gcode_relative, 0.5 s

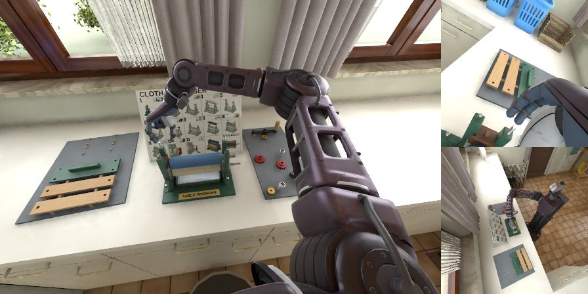R 514 -51 232, -19 9 -98, 46 89 -1, 36, tips 12 15 104, 20 63 106, 5 63 105, -8 34 56, -18 33 48. Base. Head -28 46. Camera 123 -38 560, 61 -33 -72, -47 -88 0

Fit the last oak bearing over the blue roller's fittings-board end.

G91 G1 X-61.1 Y-116.0 Z2.1 A1.8 B0.0 C-31.2 S35.2
M100 (little) 0.8 0.0 1.5
